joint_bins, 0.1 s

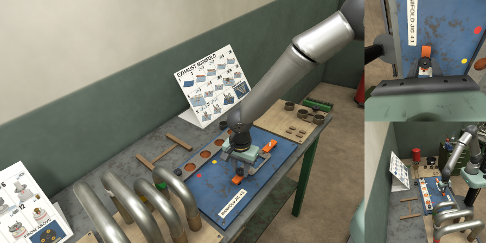R joints -22 32 7 111 -6 37 112, 462 229 42, 0 1 -100, 98 20 0, 30. Torso joints 536. Base. Camera 133 662 675, 67 -47 -58, -66 -74 -16

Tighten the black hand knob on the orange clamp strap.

120 128 118 128 137 128 158 0 128 128 128 128
